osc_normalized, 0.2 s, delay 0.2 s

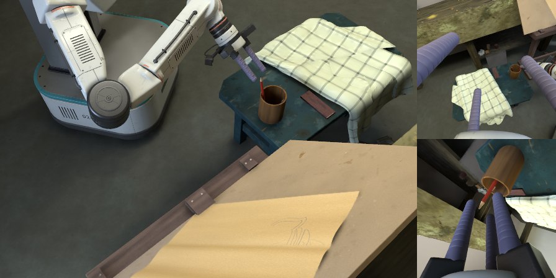R 631 -212 529, 70 -29 -65, -57 32 -76, 35. L 623 82 858, 66 -68 -31, -71 -70 2, 116. Camera 723 -1061 1463, -15 53 -83, 97 25 -2

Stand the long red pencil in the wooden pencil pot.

[-0.070, 0.030, 0.154, 0.000, 0.000, 0.000, -0.17, 0.000, 0.000, 0.000, 0.000, 0.000, 0.000, -1.00]
